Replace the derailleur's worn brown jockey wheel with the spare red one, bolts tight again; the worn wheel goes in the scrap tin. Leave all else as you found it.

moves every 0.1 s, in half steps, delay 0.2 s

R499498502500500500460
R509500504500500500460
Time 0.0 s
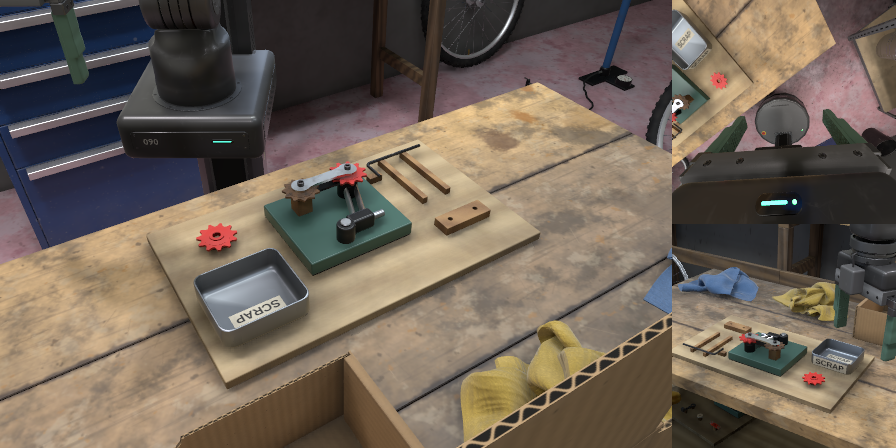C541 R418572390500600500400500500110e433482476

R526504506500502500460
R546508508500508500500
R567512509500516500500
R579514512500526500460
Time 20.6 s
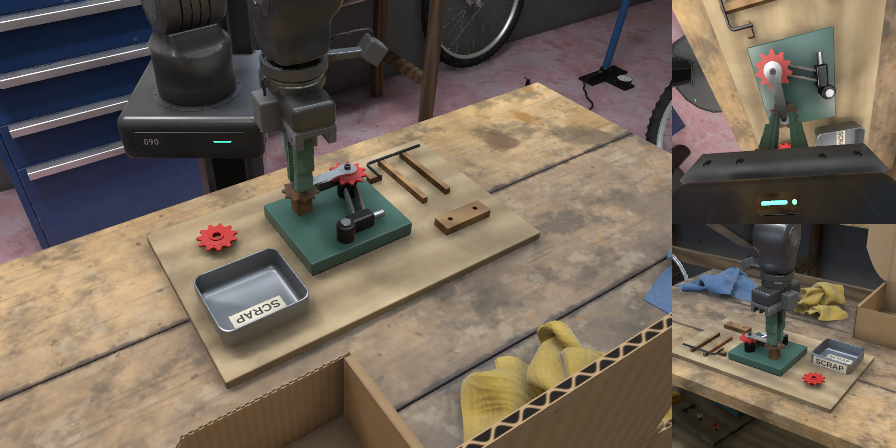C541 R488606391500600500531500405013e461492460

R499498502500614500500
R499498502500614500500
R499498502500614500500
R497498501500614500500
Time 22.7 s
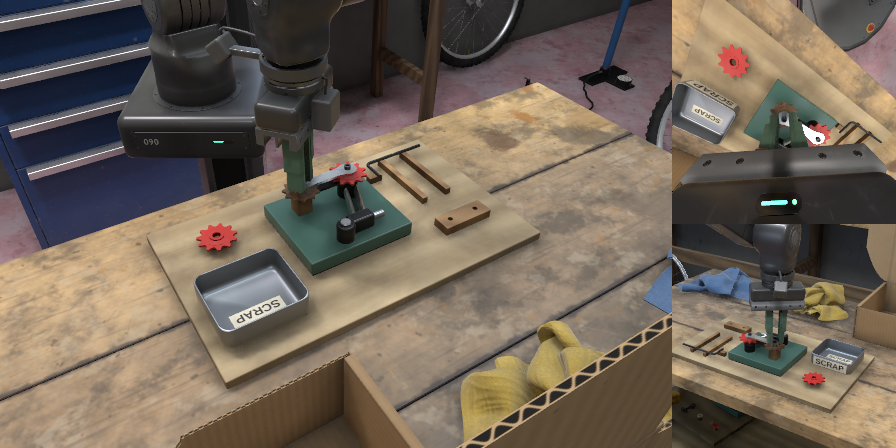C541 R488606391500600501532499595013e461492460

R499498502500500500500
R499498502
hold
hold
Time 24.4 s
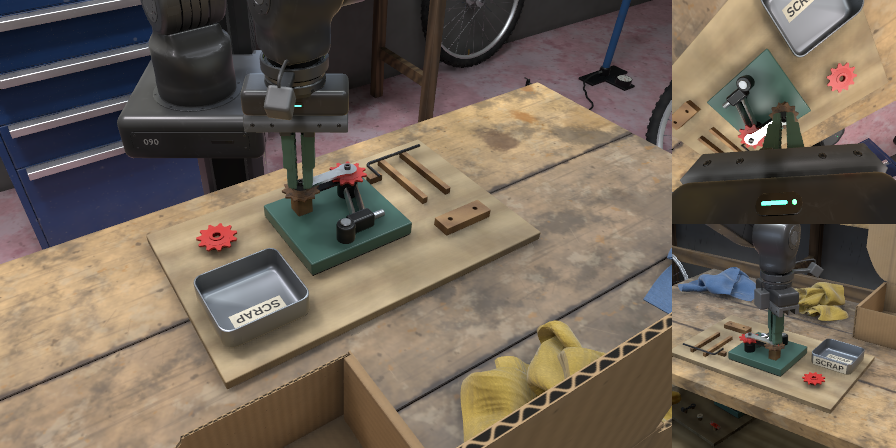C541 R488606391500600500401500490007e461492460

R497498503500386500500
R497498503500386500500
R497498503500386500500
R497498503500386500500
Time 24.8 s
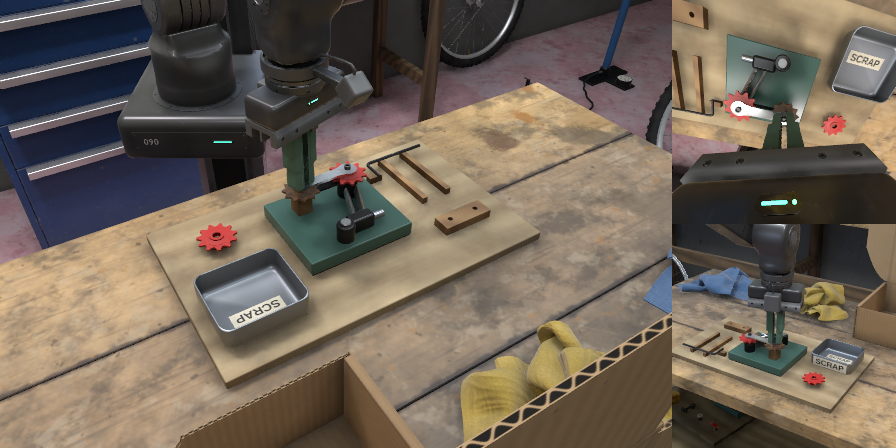C541 R488606391500600500444500417007e461492460

R497498501500386500500
R497498501499386502500
R497498501499388502500
R497498501500388500500
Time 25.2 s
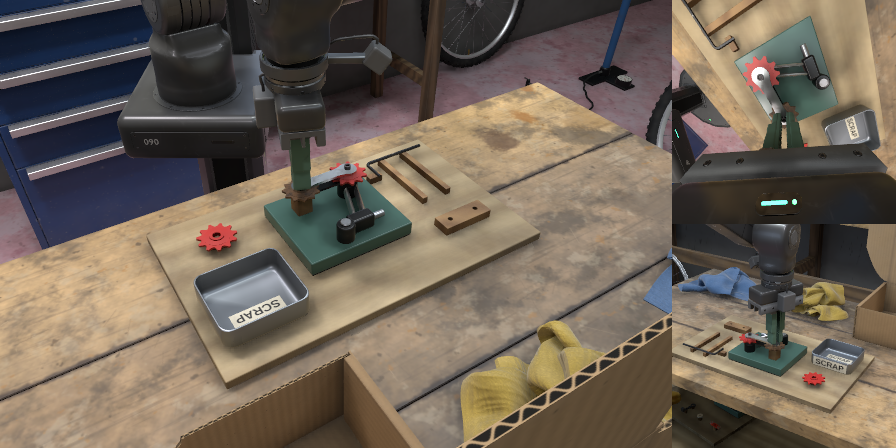C541 R489606391500600500528500404007e461492460

R497498501500386500500
R497498501500386500500
R497498501500386500500
R498498499498412499500
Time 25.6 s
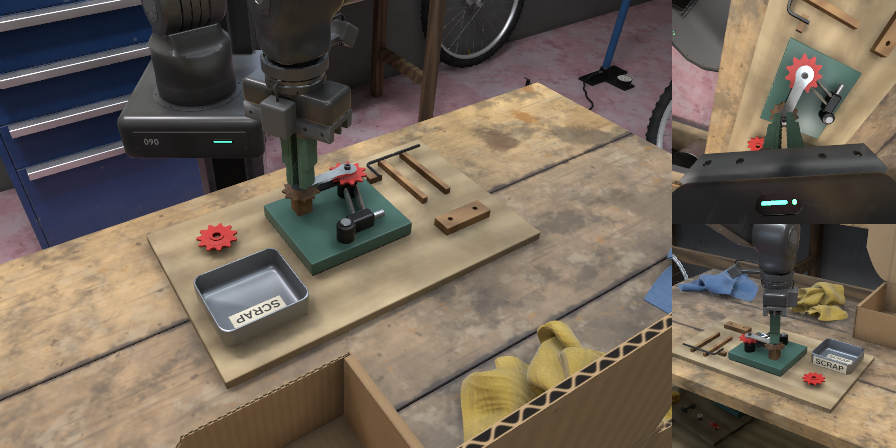C541 R488606391500600500591500459007e461492460

R498498499498458499500
hold
hold
R498498499500500500510
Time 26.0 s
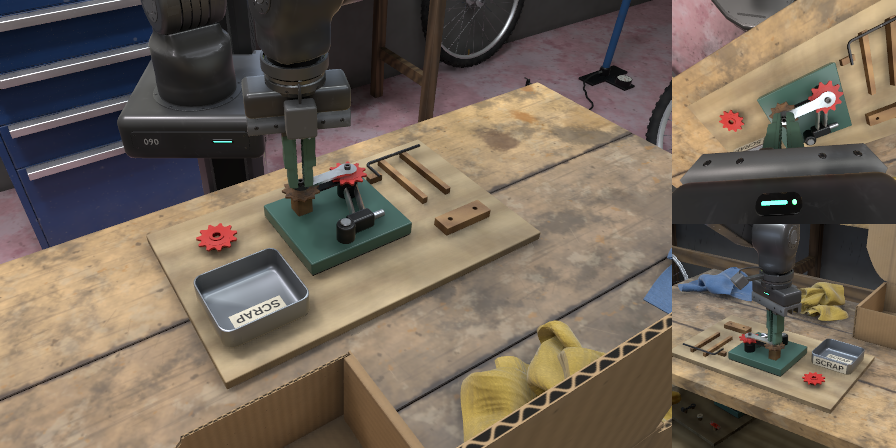C541 R488606391500600500598500520007e461492460

R498498499500500500507
hold
hold
R499498504500510500500
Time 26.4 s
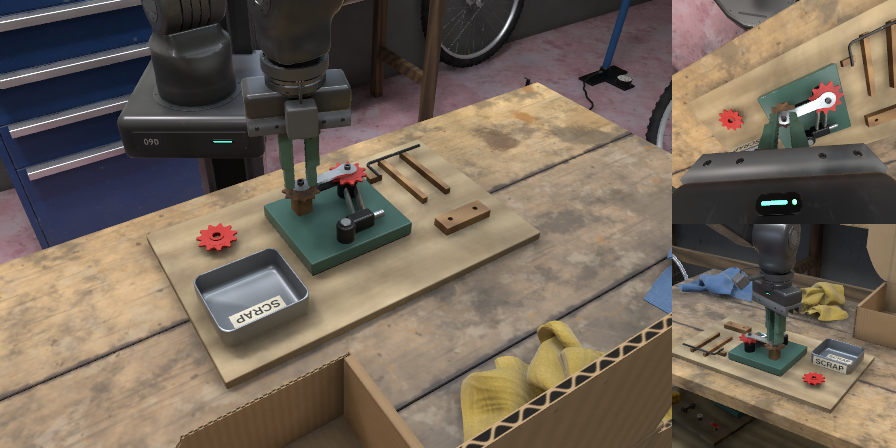C541 R488606391500600500598500521017e461492460

R499498504500550500500
R499498502498592499500
R499500502498610499500
R499500502500612500500
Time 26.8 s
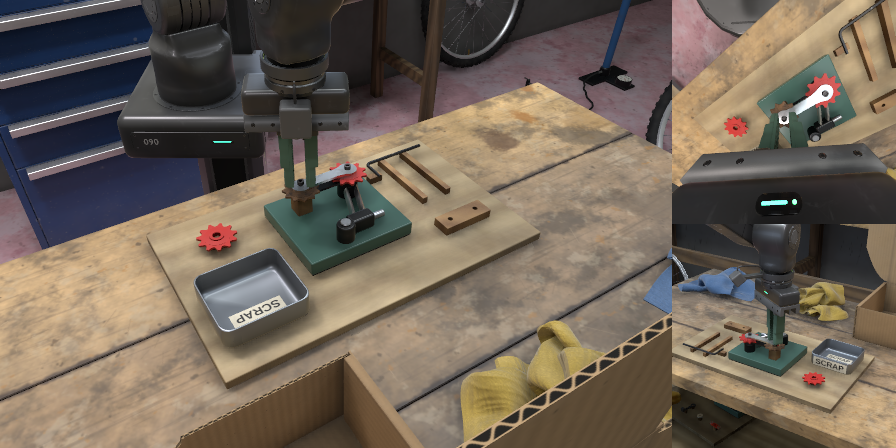C541 R488606391500600500600500494014e461492460

R497498501500614500500
R497498501500614500500
R499498502500614500500
R499498502500614500500
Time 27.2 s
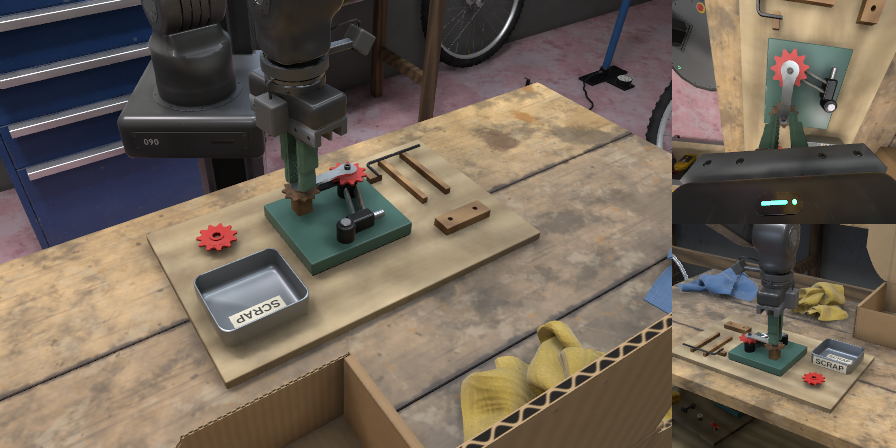C541 R488606391500600500560500420014e461492460

R499498502500614500500
R497498501500614500500
R497500501500614500500
R497500503500614500500
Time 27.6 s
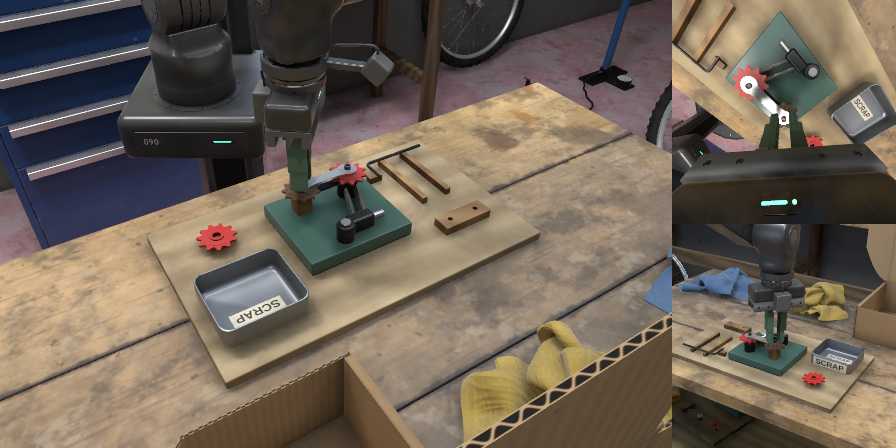C541 R488606391500600500478500403014e461492460

R499498504500614500500
R499498502498614499500
R499498502498614499500
R499498502500614500500
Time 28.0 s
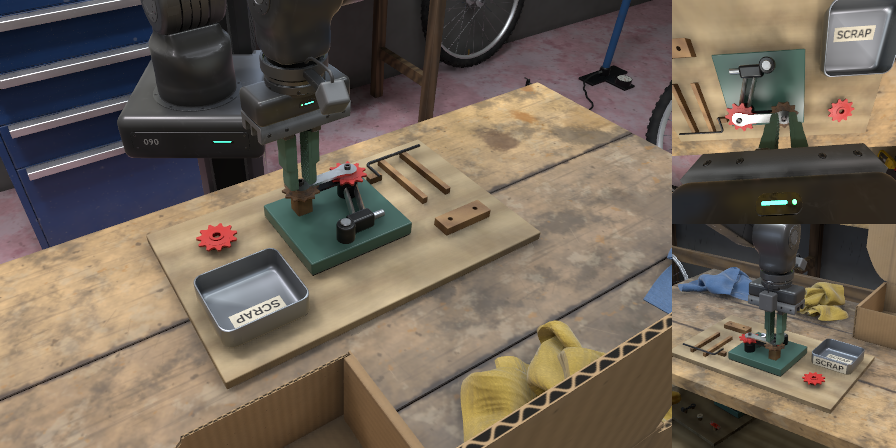C541 R488606391500600500411500455014e461492460

R497498501500612500500
R497498501500612500500
R499498502500614500500
R499498502500614500500
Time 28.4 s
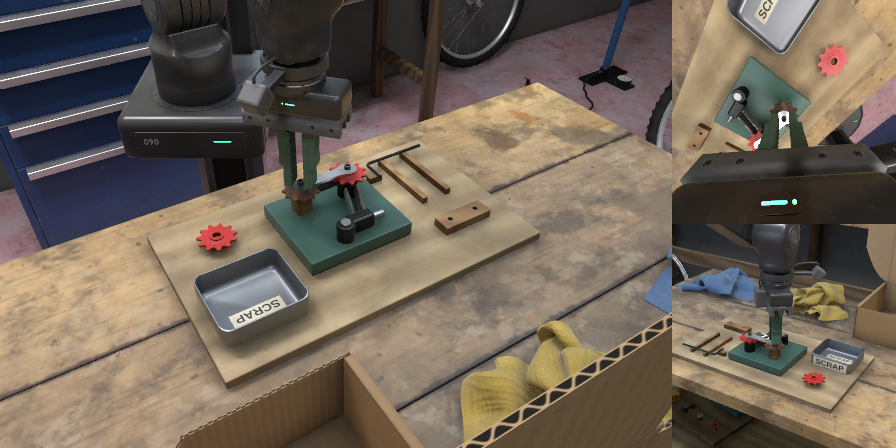C541 R488606391500600500408500539014e461492460

R497500501498614499500
R497500501498614499500
R499498502500614500500
R499498502500606500500
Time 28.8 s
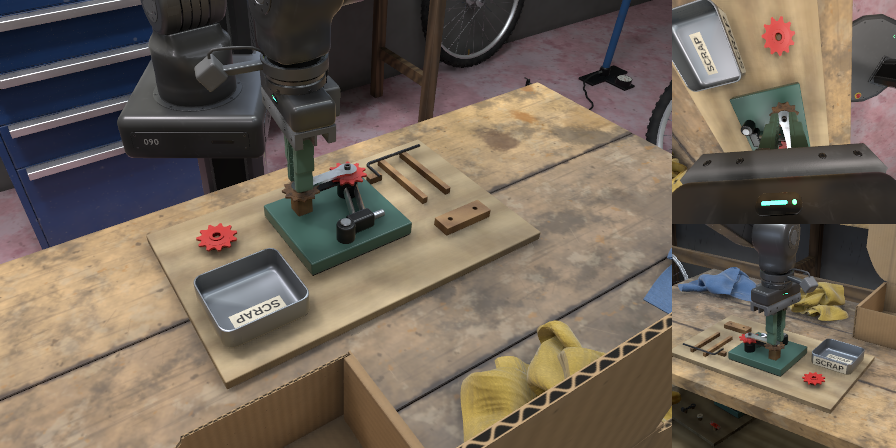C541 R488606391500600500471500596014e461492460

R499498502500566500500
hold
hold
R497500503498500499500
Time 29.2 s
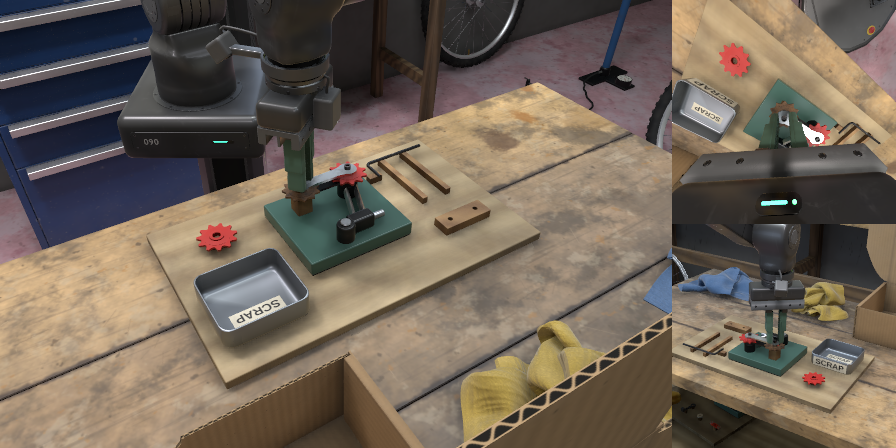C541 R488606391500600500532500595014e461492460

hold
hold
R500498500500500500486
hold
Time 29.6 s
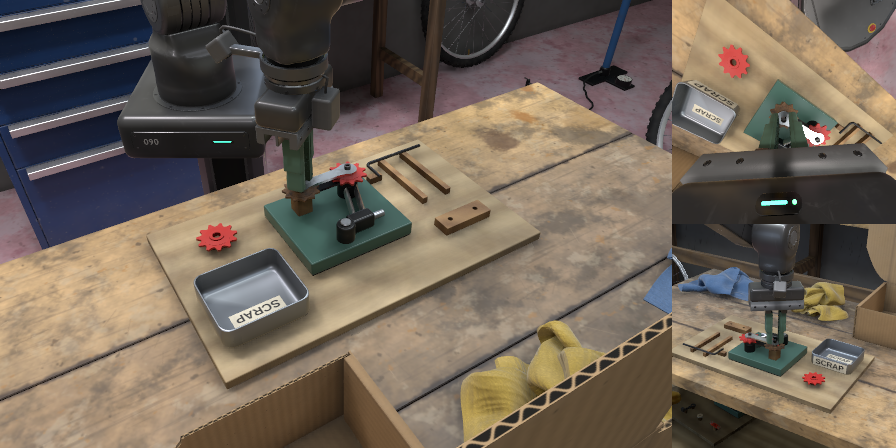C541 R488606391500600500532500595014e461491460

hold
hold
hold
hold
hold
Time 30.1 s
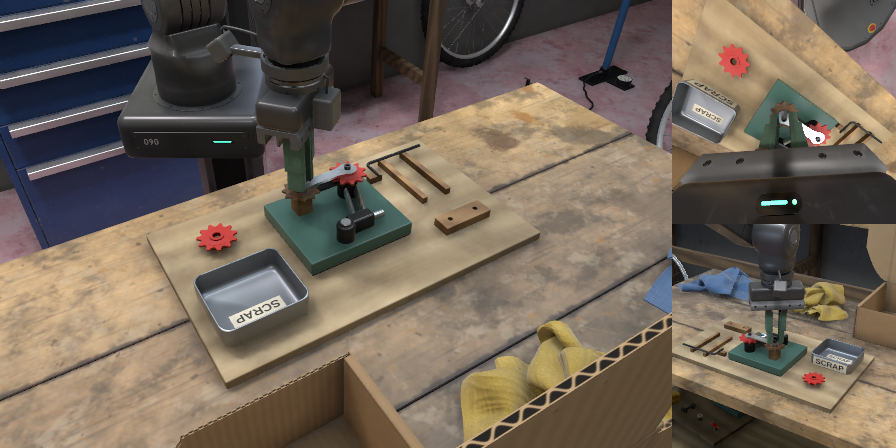C541 R488606391500600500532500595014e461492460

hold
R497498501500492500500
R497498501500452500500
R497498501500408500500
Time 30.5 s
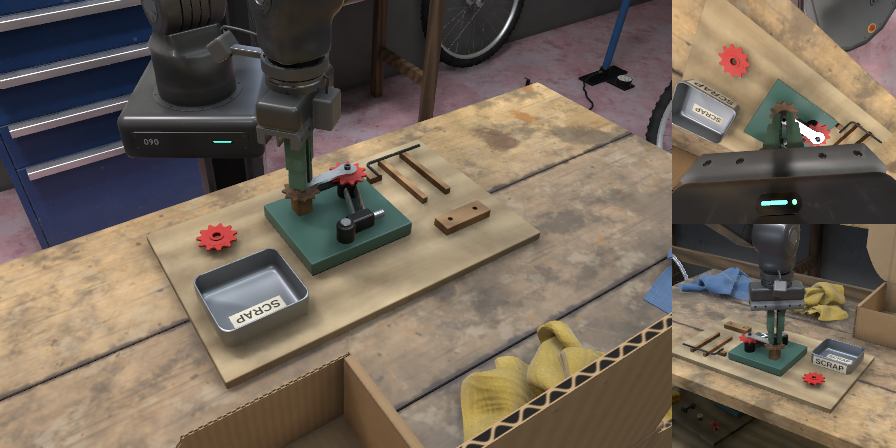C541 R488606391500600500531500595007e461492460

R497498501500390500500
R497498501500386500500
R497498501500386500500
R497498501500386500500
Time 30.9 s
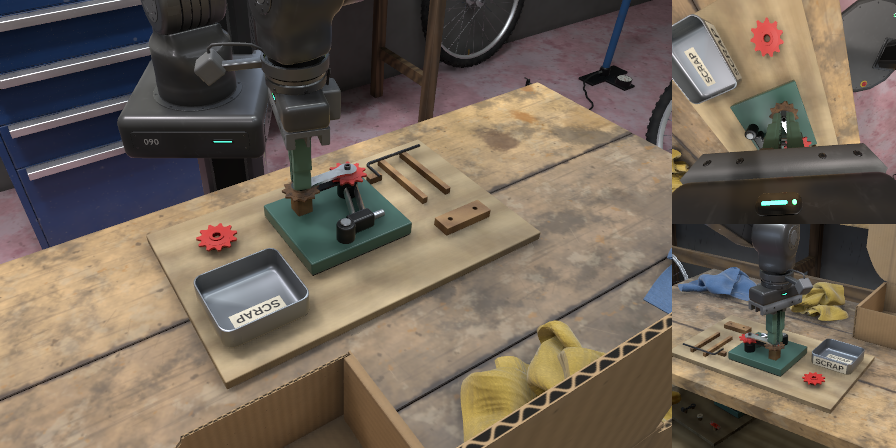C541 R488606391500600500464500593007e461492460

R497498501500386500500
R497498501500386500500
R497498501500386500500
R498498499500386500500
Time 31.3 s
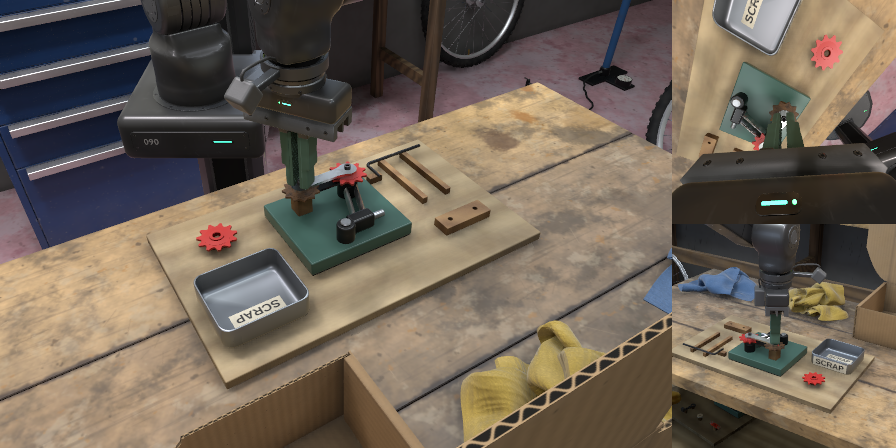C541 R488606391500600500405500532006e461492460

R498498499500386500500
R500498500500388500500
R500498500500388500500
R500498500498386499500
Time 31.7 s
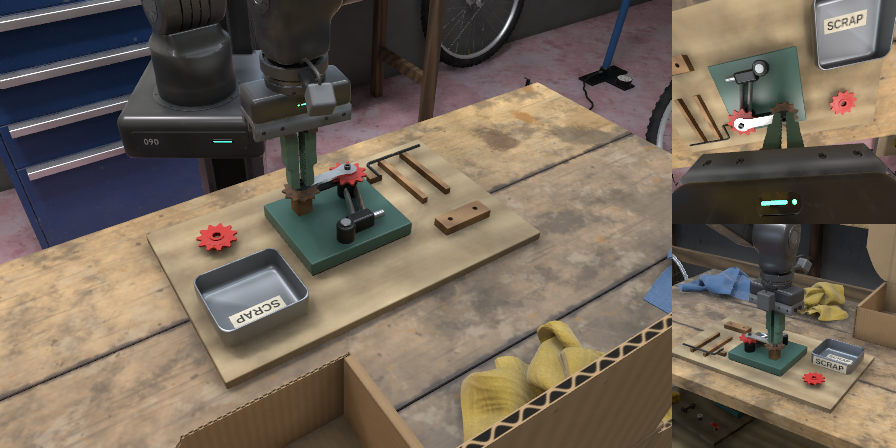C541 R488606391500600500414500448006e461492460

R499498502498386499500
R499498502500386500500
R499498502500386500500
R499498502500386500500
